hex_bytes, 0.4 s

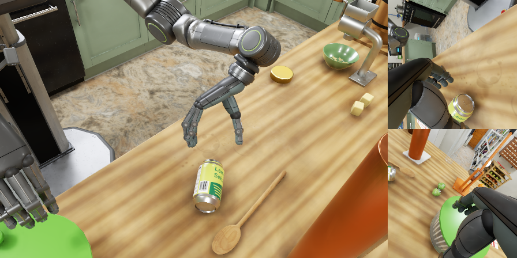R -268 477 282, 0 100 0, 68 0 -74, 114, tips 18 -13 147, 25 124 148, 5 125 149, -15 125 145, -33 123 122. L 81 596 491, 10 80 -59, 97 -21 -11, 98, tips 18 2 148, 25 -114 149, 5 -113 149, -15 -114 145, -33 -115 127. Camera 1603, 3 75 66, 100 -4 0

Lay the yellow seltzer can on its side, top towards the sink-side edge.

800800800800800800000800800800800800800800800800800800800800800800721768ABC7E17B38D22F28007E080180181A8008008277FB80082980080081E80F
